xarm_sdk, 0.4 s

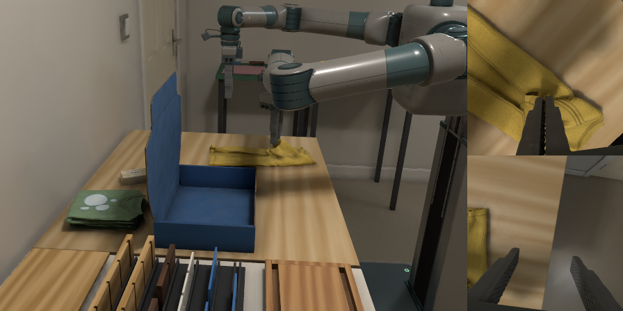R 668 -196 165, 0 0 -100, 0 -100 0, 79. L 502 -16 54, 0 -1 -100, -64 -77 1, 3. Base. Camera 581 1382 557, 4 -93 -37, -100 -5 3
right.set_servo_cartesian([668.2, -196.2, 165.4, 179.9, 0.1, 0.0])
right.set_gripper_position(523)
left.set_servo_cartesian([502.1, -15.5, 54.3, 179.7, -0.6, -39.9])
left.set_gripper_position(18)
base.move(0.0, 0.0, 0.0)

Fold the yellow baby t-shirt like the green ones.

right.set_servo_cartesian([668.1, -196.0, 165.5, 179.8, 0.1, -0.1])
left.set_servo_cartesian([486.4, 6.8, 82.5, 177.7, -3.1, -46.0])
left.set_gripper_position(21)
